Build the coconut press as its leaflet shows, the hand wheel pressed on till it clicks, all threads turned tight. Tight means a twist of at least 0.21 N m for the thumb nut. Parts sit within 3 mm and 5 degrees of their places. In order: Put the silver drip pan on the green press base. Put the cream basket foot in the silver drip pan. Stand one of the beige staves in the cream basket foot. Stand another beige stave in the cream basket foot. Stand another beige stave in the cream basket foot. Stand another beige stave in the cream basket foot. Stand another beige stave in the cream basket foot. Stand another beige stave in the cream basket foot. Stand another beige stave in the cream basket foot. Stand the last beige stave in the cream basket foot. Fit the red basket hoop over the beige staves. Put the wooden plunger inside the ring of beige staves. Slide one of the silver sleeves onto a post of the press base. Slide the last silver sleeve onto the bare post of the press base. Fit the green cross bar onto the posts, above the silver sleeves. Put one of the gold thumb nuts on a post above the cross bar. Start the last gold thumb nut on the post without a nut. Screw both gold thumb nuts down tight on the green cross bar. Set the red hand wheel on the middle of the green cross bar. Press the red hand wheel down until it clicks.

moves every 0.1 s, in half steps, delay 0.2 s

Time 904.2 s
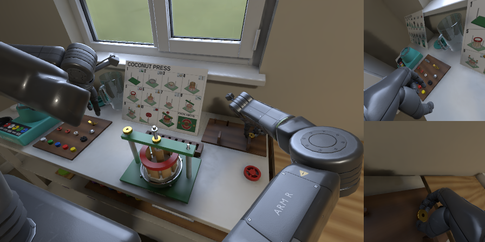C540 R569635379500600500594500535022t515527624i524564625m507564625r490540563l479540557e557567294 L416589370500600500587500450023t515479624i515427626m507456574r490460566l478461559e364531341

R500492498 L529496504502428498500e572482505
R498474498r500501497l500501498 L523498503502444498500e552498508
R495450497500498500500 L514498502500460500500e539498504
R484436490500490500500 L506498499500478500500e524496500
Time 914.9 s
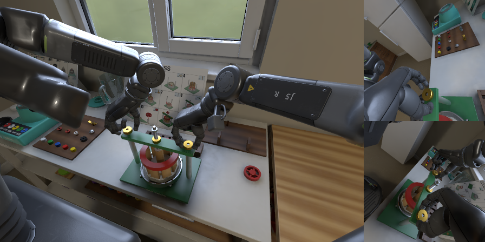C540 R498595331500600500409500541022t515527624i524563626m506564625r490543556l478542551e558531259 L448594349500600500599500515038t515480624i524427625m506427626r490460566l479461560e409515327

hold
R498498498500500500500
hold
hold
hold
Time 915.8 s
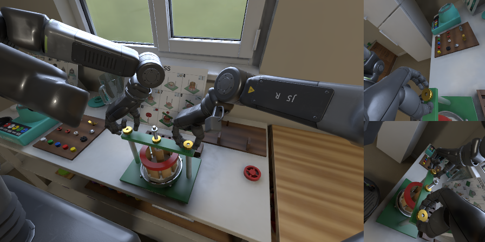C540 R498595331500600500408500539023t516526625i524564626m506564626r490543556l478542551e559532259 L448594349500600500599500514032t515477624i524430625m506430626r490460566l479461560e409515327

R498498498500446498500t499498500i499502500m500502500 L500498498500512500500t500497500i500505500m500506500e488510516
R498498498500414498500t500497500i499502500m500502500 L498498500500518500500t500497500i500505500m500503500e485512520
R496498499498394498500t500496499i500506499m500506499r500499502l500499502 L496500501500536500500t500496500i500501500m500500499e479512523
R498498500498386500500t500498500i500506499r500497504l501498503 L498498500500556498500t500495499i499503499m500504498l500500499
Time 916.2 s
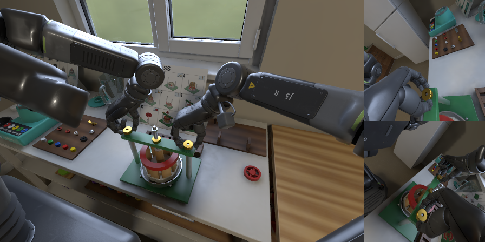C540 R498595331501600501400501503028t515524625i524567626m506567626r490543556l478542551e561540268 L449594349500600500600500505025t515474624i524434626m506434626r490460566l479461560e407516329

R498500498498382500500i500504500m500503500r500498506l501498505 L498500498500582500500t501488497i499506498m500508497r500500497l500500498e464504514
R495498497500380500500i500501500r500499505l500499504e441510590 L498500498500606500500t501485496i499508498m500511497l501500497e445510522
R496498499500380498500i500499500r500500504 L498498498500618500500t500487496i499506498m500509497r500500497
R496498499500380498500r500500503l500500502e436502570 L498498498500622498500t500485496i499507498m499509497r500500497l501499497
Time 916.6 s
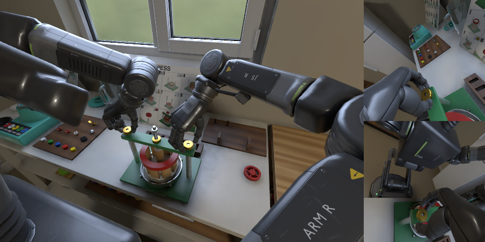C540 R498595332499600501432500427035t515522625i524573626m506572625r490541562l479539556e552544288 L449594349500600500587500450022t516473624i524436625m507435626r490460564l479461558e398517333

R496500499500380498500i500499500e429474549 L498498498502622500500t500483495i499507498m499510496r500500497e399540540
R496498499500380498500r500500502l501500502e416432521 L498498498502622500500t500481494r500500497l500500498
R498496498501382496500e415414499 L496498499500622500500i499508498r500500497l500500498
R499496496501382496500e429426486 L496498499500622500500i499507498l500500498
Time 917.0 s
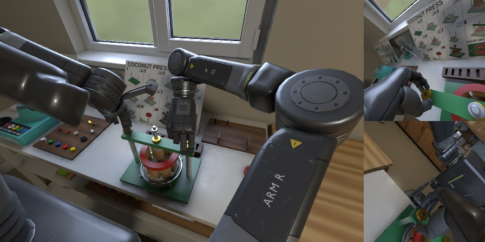C540 R498595332499600501512501401034t515522625i524571625m506571626r490541565l478539558e538538297 L449594349500600500515500401022t516473624i524437625m506436625r490460561l479460555e378524340

R500496498500388498500l500500501e461456486 L496498499500614500500t498481494r500499497l500499498
R500498498500394498500e479464479 L498498500500608498500
R502498498500400498500e494470473 L498498500500602498500
R501496496500406498500 L498498500500596498500t497482494i499509497r500499499l500499499
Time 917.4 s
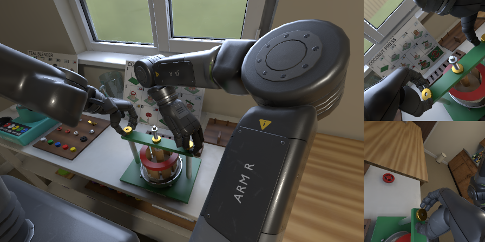C540 R498595332500600500586500449034t515522625i524571625m506571626r490540566l479539559e528526294 L449594349500600500429500429022t518472624i524436625m506435625r490459557l479460552e355540343

R500498498500410500500 L498498502500592500500
R500498500500410500500e540500470 L500498502498592500500t496483495r499499499l500499499e490584530
R502500498500406500500 L500498502498596500500e515600544
R500498498500402500500 L498498502498602500500
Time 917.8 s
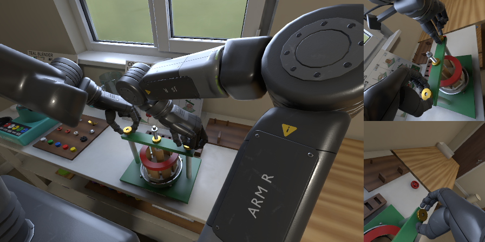C540 R498595332500600500600500506034t515522625i524571625m506571626r490540566l479539560e534524288 L449594349500600501402500482022t517472624i524436625m506435626r490458557l478459551e347555346

R500498498500396500500 L498498502498610500500r500499499
R502498498500390500500 L500498502498616500500
R502500498500384500500 L500498502498620502500
R502500498500384500500 L500498502498620502500
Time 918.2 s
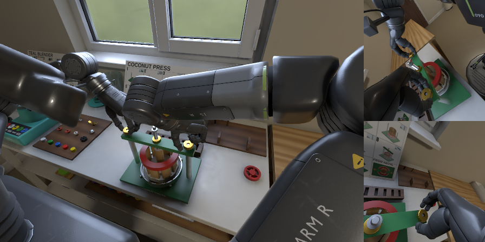C540 R498595332500600500568500573034t515522625i524571625m506571626r490540566l479539560e549531278 L448594349501600501418500557022t517471624i525435625m506434626r490458556l478458551e357568354

R501498496500388500500 L500498502498616502500e608508530
R500498498500394502500 L502498500498610502500
R500498498500398502500e545566453 L502498500498606502500e595480512
R500498500500404502500 L502498500499602504500e577444499
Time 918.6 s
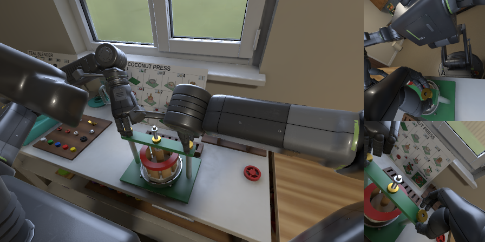C540 R498595331501600500493500600034t515522625i524571625m506571626r490540566l479539560e566547264 L448594349501600501487499599022t516471624i525435625m506434626r490457556l478458551e378571361

R500496498500420502500e522558497 L502498498501602504500e562392481
R500498498500454502500e511542504 L502498498500604502500e561360460
L500496498500598502500e557368449
R498498498 L500496498500564502500t497484495m500512496e539422464
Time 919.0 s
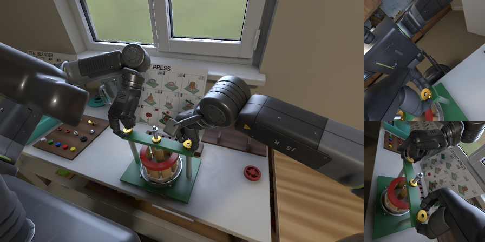C540 R498595332501600501442500582034t515522625i524571625m506571626r490540566l479539560e571557261 L448595349501600500558499582022t516471624i525435625m506434626r490457556l478458551e391552357

hold
hold
hold
hold
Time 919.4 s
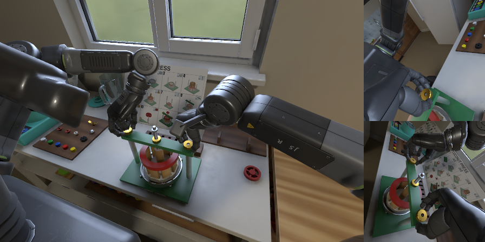C540 R498595332500600501442500581034t515522625i524571625m506571626r490540566l479539560e571557261 L448595349501600500579500562022t515472624i524436625m506434626r490457556l478458551e395542353

hold
R497498496
hold
hold
hold
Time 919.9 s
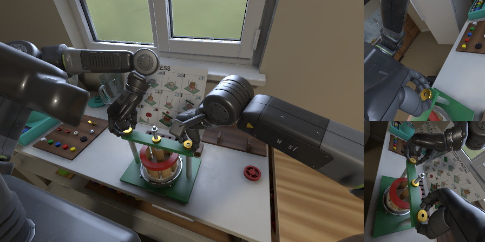C540 R498595331500600501442500581034t515522625i524571625m506571626r490540566l479539560e571557261 L448595349500600500578500562022t514472624i524436625m506434626r490457556l478458551e395542353

R500498498498500500500t500506500i500495500m500494500 L499498496500496500500t499491498i499504499m500506498
R500498498498502500500 L499498496500494500500t500501500i500501500m500501500
R500498498498504500500t500506500i500495500m500494500 L500498498500486500500i500499500m500499500
R498498498500508500500t500501500i500495500m500494500 L500498498500474500500t500501500i500498500m500498500e496496499
R498498500500514500500t500501499i500499500m500498499 L500498498500438500500t500501500i500498500m500498500
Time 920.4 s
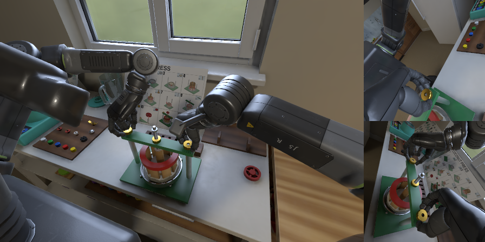C540 R498595331500600499443500582025t515526625i524567625m506566626r490540566l479539560e571557261 L448594349500600500576499566025t515474624i525435625m507433626r490457556l478458551e395542353

R498498498500524500500t501509498i499497499m500496498r500500499l500500499 L498498498500402500500t500502500i500497500m500497500e449494498
R498500498500542498500t502518495i499494498m500493496r500500497l500500497 L496498501500384498500t500504500i500496500m500497500
R498498498500562498500t503522493i499491497m500490496l501500497 L498498498500384498500t500503500e412524505
R498498498500582498500t503521494i499490497r500500497 L498496498498390498500m500498500r500502502l500501502e405554512
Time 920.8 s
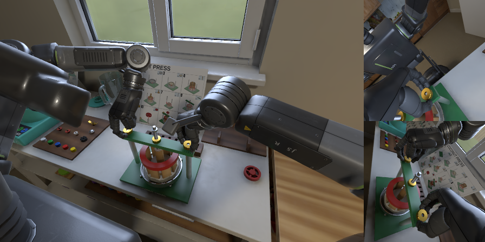C540 R498595331500600499459501591023t514527624i524566625m506565625r490540565l478539558e570555262 L449595349500600501524499597030t514476624i525431625m507430626r490457556l478458551e385541352

R496498499500596498500r500500497l501501498 L496498499498396498500i499499500m500499499r500502506l501503503e404560506
R496498499500608500500m499490496l501500498 L496498499500392498500m500500499r500501505l501502505
R498498498500616500500r500500497l500500498 L496498499500386500500r500500503e404496464
R498498498500620498500r500500497l500500498 L498496498500384498500r500500502l500500502
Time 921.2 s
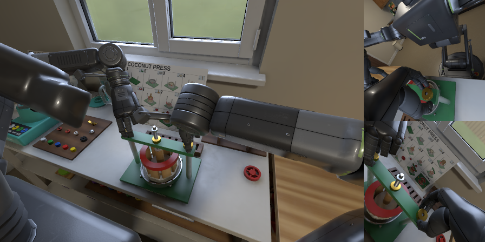C540 R498595331499600499534501594022t514528624i524565625m506565625r490540561l479540555e562543270 L449595349500600501440499580033t514477624i524429625m507428625r490459561l479461555e365550352

R498498500499620496500 L498496498500384498500r500500502l500500502e425464443
R498498500500612498500r500501497l500501498e408452562 L500500498500392498500r500500502
R500498498500602498500e413450539 L502498498502402498500r500500502
R500498498500594498500 L501496496502410500500r500500502l500500502
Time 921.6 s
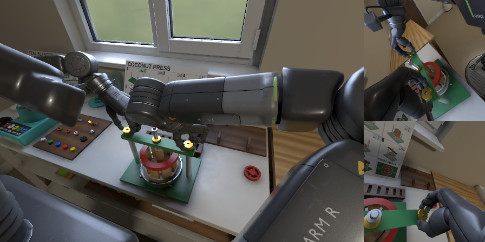C540 R498595331500600500589500546022t514528624i524565625m506565625r490540558l479540553e544530285 L448595350500600500402500519034t514477624i524429625m507429625r490459563l478461557e350542341

R500498498498588500500r499501499l500501499e444484531 L499498496500416500500r500500502
R500498498498580500500 L500498498502422500500r500500502
R500498498500576500500e460488518 L500498498502424500500e531440461
R500498498500580500500i498490497r500502499 L501496496500422500500e535466489
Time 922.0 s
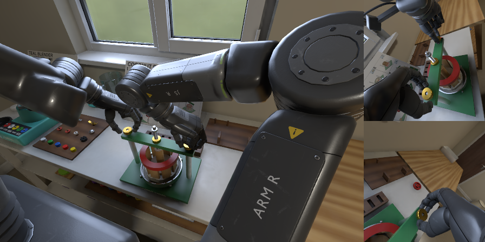C540 R498595331500600499599500483022t515529624i524565625m506565625r490542556l478541551e532525291 L448595349500600500409500459034t514477624i524429625m507429625r490459565l478461559e351526329

R500498498500584500500 L502498498500418500500e542484512
R502498498500588500500 L502498498500414500500e556490524
R502498498500598500500 L502498498500402500500e575498541
R500498498500612500500 L502496498500390500500e597508556
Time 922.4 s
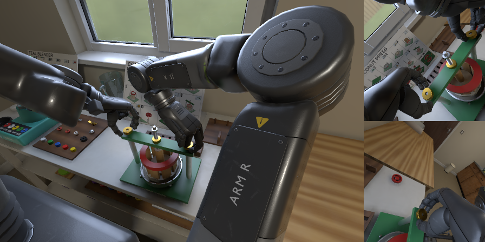C540 R498595332500600500571500430022t515529624i524566625m506565625r490543556l478542551e527525294 L448595349500600500447500415034t514477624i524429625m507429625r490459566l478461559e359522329

R500498498500620500500e535522501 L502498498500382500500e614514556
R501498496500620500500 L501500496500380500500
R501498496500622500500t501517495i498490497m500491497e567524474 L501500496498380502500t501500500
R499498496502622500500t501518494e587534459 L499498496498380502500
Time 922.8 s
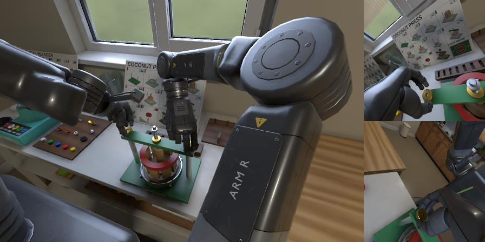C540 R498595332500600499483499401021t516529624i524566625m506565625r490543556l478542551e532528294 L448595350501600501537500407034t514478624i524429625m507429625r490459566l478461559e380522338

R499498496502622500500t501519494e595538443 L499498496498380500500
R499498496500622500500i498490497e587532430 L499498496498380500500e573498489
R498498498500616500500t501520494e575524422 L498498498498388500500
R498496498502604500500e563520422 L497498496498398502500e555482465
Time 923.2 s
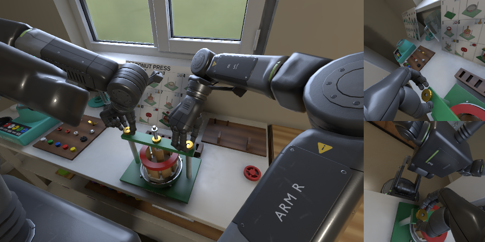C540 R498595332501600499419500442022t515528624i524565625m506565625r490543556l478542551e550534282 L449595349501600500591499458034t515478624i524429625m507429625r490459566l478461559e399520335

R498498498502602500500e555520421 L498500498498418500500e560464440
R497498496502608500500 L500496500502456498500
R498496498502602500500
R496496499502560500500
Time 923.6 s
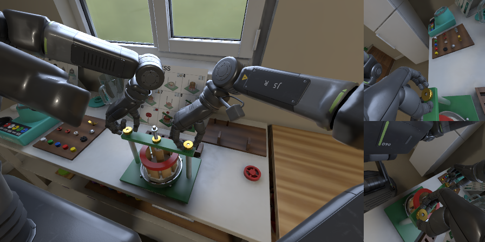C540 R498595331500600499401501516022t515529624i524566625m506565625r490543556l478542551e560536265 L449594349500600501599500514034t515478624i524429625m507429625r490459566l478461559e408515327

hold
R498498500500502500500 L498498500500500500500
L498498498
hold
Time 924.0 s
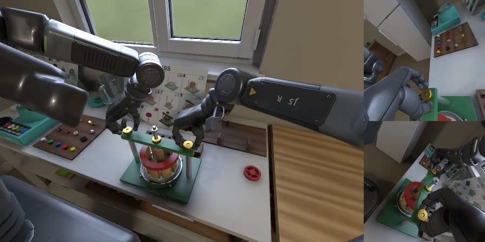C540 R498595331500600499409500541022t514528624i523565625m506565625r490543556l478542551e560533259 L449594349500600500599500515034t515478624i524429625m507429625r490459566l478461559e408515327

hold
R496496501500496500500t502518495i499491498e505510505 L498498498500502500500m500501500
R496496501502494500500t501508498i499496499m500496499e509518509 L498500498t500496500i500504500m500505500
R496496501502488500500t499500500i500501500m500501500e512524514 L498500498498504500500
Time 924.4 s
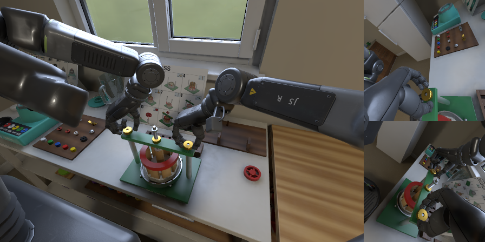C540 R498595331500600500408500540022t514528624i524565625m506565625r490543556l478542551e560534259 L449594349500600500599500514034t515478624i524429625m507429625r490459566l478461559e408515327

R496496499500476500500t499499500m500502500e514532524 L496498499500508500500t500496500i500504500m500505500
R496498499500446498500t499499500i500502500m500502500e510546551 L496498499500514500500t500496500i500505500m500505500e492508513
R498500500500416498500t499499500i500503500m500503500 L498498498500518500500t500501500m500505500e485514522
R498500500500396500500t500497499i500504500m500504500 L498500500500534500500i500502500m500500499e480514525
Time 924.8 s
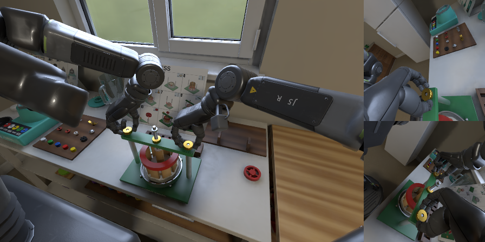C540 R498595331501600500402500520026t515525625i524567625m505566626r490543556l478542551e563541265 L449594349500600500600500508026t515475624i524434625m507434626r490459566l478461559e407515328

R496498499498384500500t500496499m500504500r500498504l500499501 L498498500500556500500t500493498i499502499m500503498l501500500
R495498497498378500500t501497500r500499503l501498505e446512599 L498498498500582500500t500484496i499505498m499506497r500500497l501499498e464504514
R497498496498380498500t500499500i500501500m501502500r500498507l500499504e437500590 L497498496500604500500t501479494i499509497m499510496e445510522
R498498498500378498500r500499504l500499503 L498498498500620498500r500500497l501500497
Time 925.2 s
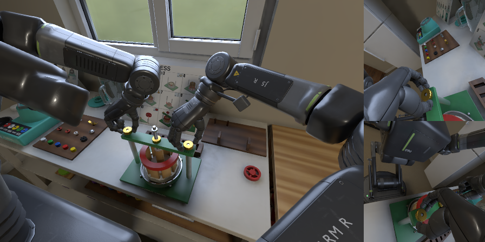C540 R498595332500600501417500444033t515522624i524570625m506571626r490542558l478540553e556546284 L449595349500600500595500470023t516473624i523435625m506435625r490459565l479461559e402517332

R496498499500380498500t500501500r500500504l500500502e433496569 L496498499500622498500t500482495m500510497r500500497l500500498
R496500499500380498500r500500502e424464548 L496498499500622500500l500500498e398540538
R498498498500380498500r500500502l501500502e412424521 L498498498502622500500m500509497r500500497l500500498
R498496498499378496500r500500502e409408500 L498498498500624498500r500500497l500499498
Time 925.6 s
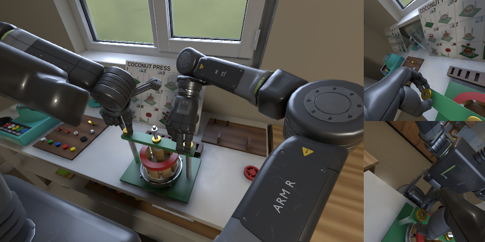C540 R498595332499600501500501400034t515522624i524571625m506572626r490541564l478540557e543543297 L449595349499600499527499404021t517473624i524436625m506436625r490459561l479460555e384521337

R499494496499380496500r500500502l500500502e430428490 L498498498500622498500
R501498496499386496500r500499501e453450485 L498498498500616500500t499482495r500499497l500499498
R502498498500394498500r500499501e483470482 L498498498500608500500
R500498498500402500500l501499501e492468473 L498498498500602498500
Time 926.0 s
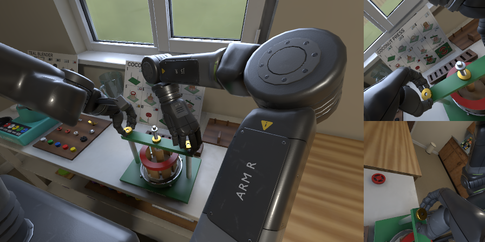C540 R498595332500600500569500427034t515522624i524571625m506572626r490541566l478540559e529528295 L448595349499600500452499412021t517472624i524436625m506436625r490459558l478459553e359536342

R500496498500406500500e503472467 L498498500500596498500t497483494r500499499l500499498
R501496496500410498500 L498498500498592498500e468574515
R502498498500410500500 L500498500498592500500e493590533
R502500500500406500500 L500498500498598500500t498484495i498510497r499499499e515602544
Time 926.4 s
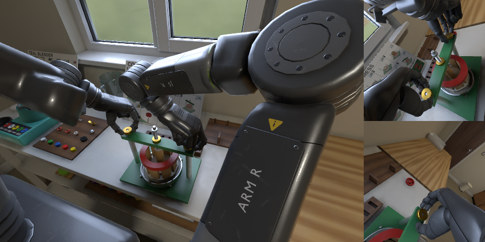C540 R498595332500600500599500489034t515523624i524571625m506572626r490540566l479539560e530523289 L448595349499600501406500465021t517471624i524435625m506435625r490458557l478458551e347551344

R500500498500400500500 L498498500498604500500
R499498496500394500500 L498498500496610501500
R501498496500390500500 L500498500496616501500
R502498498500384500500 L500498500496622501500
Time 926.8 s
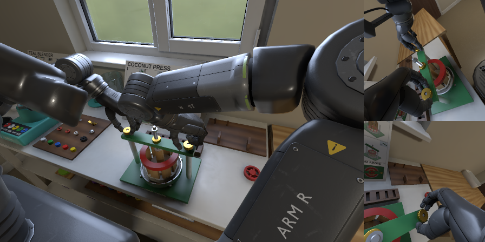C540 R497595332500600500582500557034t515523624i524571625m506572626r490540566l479539560e544527281 L448595349500600501407499537021t516471624i524435625m506435625r490457556l478458551e353566352

R500498498500384500500 L500498500498622500500e605516539
R500498498500388500500 L500498498498618502500
R500498498500392502500e565576438 L500498498498612502500e604500521
R500498498500398502500 L500498498498606502500e593482510
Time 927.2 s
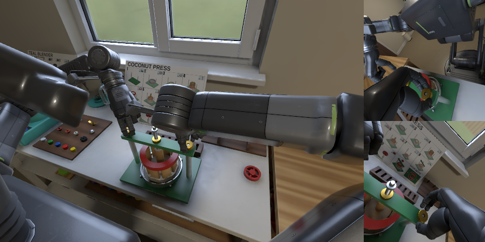C540 R498595332501600500503500600034t515523624i524571625m506572626r490540566l479539560e563542267 L448595349501600501478500598021t516472624i524436625m506435625r490457556l478458551e372571360

R500496498500404502500 L500498498500600502500e575446499
R500498498500420502500e524564496 L500498498500600502500e564396482
R500498500500456502500 L500498498501604504500e559366465
L500496498501598504500e559370451
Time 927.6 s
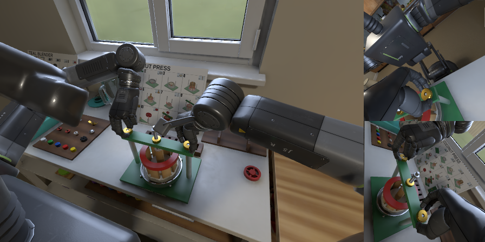C540 R498595332501600501447500585034t515523624i524571625m506572626r490540566l479539560e570555261 L448595349501600500541499591021t516472624i524436625m506435625r490457556l478458551e388560360

L498496498498564502500t498483495i498508498m500510496e539416462
hold
L498498498500504500500
hold
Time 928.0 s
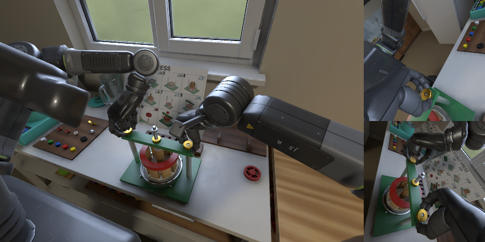C540 R498595332500600501442500582034t515523624i524571625m506572626r490540566l479539560e571557261 L448595349500600499578500562022t515472624i523436625m506435625r490457556l478458551e395542353

hold
R498496498500498500500
hold
R498498498500500500500t500505500i500496500m500494500 L499496496500498500500t499491498i500504499m500505498
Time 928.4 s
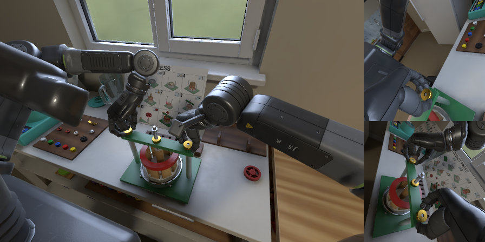C540 R498595332500600500442500581034t515523624i524571625m506572626r490540566l479539560e571557261 L448595349500600500578500562022t515472624i523436625m506435625r490457556l478458551e395542353

R498500498498502500500 L499496496500496502500t501500500i500501500m500501500
R497498496498504500500t500505500i500496500m500494500 L499496496500490502500t500501500i500499500m500499500
R498498498500506500500t500499500i500496500m500494500 L499498496500484500500t500501500i499498500m500498500
R498498498500510500500i500496500m500497500 L500498498500458498500t499501500i499498500m500497500e482500501
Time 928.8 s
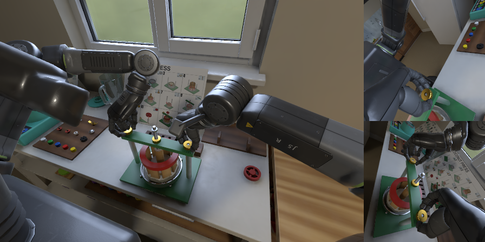C540 R498595331500600499443501582026t514525625i524567625m506566626r490540566l479539560e571557261 L448595349499600500576501565024t516474624i524435625m506435625r490457556l478458551e396542353

R498498498500518500500i500495500m500499499 L498498498500420500500t499502500i500498500m500497500
R498498498500532500500t501506499i500499499m500496498 L496498501502392500500t499503500i500497500m500497500e437494497
R498498498500552500500t502514497i499496498m499492497r500500498l500501498 L496498501502380500500e417504498
R497498496500572498500t502520495i499493497m499490496r500500497l501500497 L498496498500384498500t500501500i500498500m500498500r500501504l500501503e404538508
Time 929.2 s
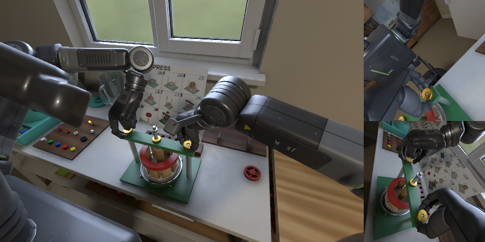C540 R498595332500600499455500589025t514524624i524564625m507565626r490540566l479539560e570555261 L449595349499600500535500594030t515476624i523432625m506431625r490457556l478458551e388541353

R498498498500590498500t502515496i499494498 L498498498500392498500e399566513
R498498498500602498500t502515496i499492498m500489496r500500497l501500497 L496498501500396498500i501499500r500502507l501502506
R498498498500612500500t502518495m500488495r500500497 L496498499500390500500l500501503
R498498498500620500500i498492498l500500498e413426580 L497498496502384500500r500499503l500500503e407486457
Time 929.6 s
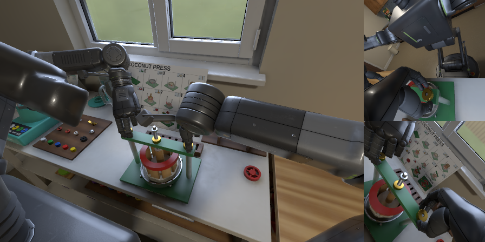C540 R498595332500600499524501597022t514527624i524564625m506565626r490540562l479539556e564544268 L449595349499600500448500586033t515477624i524430625m506429625r490459562l478460555e368549353

R498498498500622498500t502519495r500500497l500500498 L497498496502384498500r500500502l500500502e415472446
R497498496499618496500l500500498 L498498498502388498500r500500502
R497498496498606498500e416464557 L500496498502396498500r500501502e457446442
R497498496498598500500m499487495r500501498l500501498e419460537 L502496498502404498500l501500501
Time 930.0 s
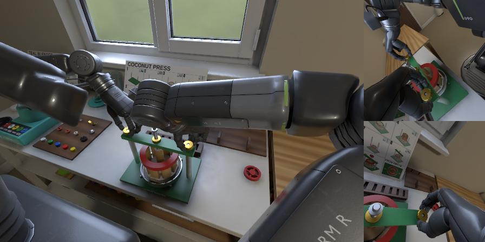C540 R498595332500600500584500554022t514528624i523564625m507565626r490540560l479539554e546531283 L448595349499600500404499529033t515477624i524429625m506429625r490459564l478460558e351544343

R499498496498590500500e429466527 L501496496502414500500
R497498496498586500500 L499498496502420500500r500500501
R497498496500580500500r499501499l500501499 L499498496502422500500l500501501e531428449
R497498496500578500500 L500498498502424500500e535456475
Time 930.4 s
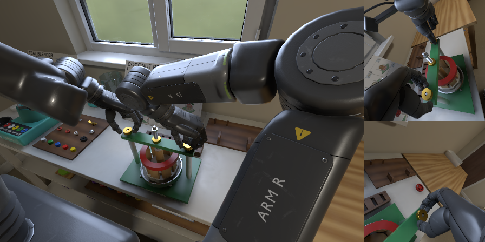C540 R498595332500600500599500490022t514528624i523565625m506565626r491541558l479540552e532524290 L448595349499600499406499465033t515477624i524429625m506429625r490460566l479460559e350528330

R498498498498582500500 L500498498502420500500e540474498
R498498498498586502500i499491497r500501499l500501499 L502496498500416500500e549486517
R498498498500592502500 L502498498500408500500e566494535
R498498498500606500500 L502498500500396500500e588504549
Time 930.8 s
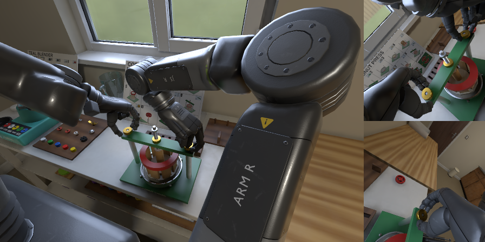C540 R498595332500600500577500436022t514528624i524565625m506565626r490541557l478541551e527526294 L448595349500600500440500420033t515477624i524429625m506429625r490460566l478461559e358521328

R498498498500616500500 L502498498500386500500e606516561
R498498498500622502500 L501500496500380502500e618508545
R498498498502624502500e558520479 L499498496500378502500
R497498496502622500500e586538469 L499498496500380502500
